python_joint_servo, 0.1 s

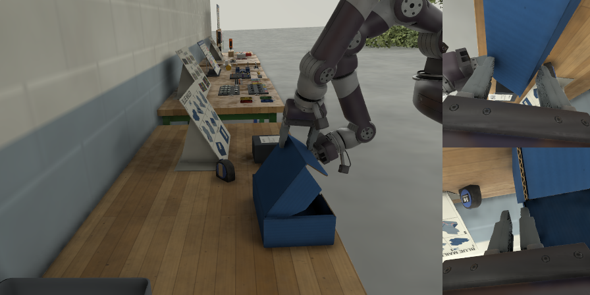R joints -4 57 48 98 -4 -89 -2, 471 -142 102, 91 14 -39, -15 99 0, 16. L joints -23 52 -6 105 -127 -21 66, 479 -62 196, 13 -37 -92, 99 5 12, 64. Torso joints 817. Base. Camera 638 818 505, 4 -94 -34, -100 -3 -4
right.servo_j([-0.074, 0.990, 0.835, 1.707, -0.074, -1.559, -0.027])
right.gripper.move(0.016)
left.servo_j([-0.410, 0.908, -0.104, 1.836, -2.209, -0.363, 1.149])
left.gripper.move(0.064)
torso.move(0.817)
base.move(0.000, 0.000, 0.000)

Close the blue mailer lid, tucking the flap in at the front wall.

right.servo_j([-0.075, 1.018, 0.834, 1.681, -0.073, -1.558, -0.027])
left.servo_j([-0.409, 0.909, -0.103, 1.834, -2.202, -0.359, 1.140])
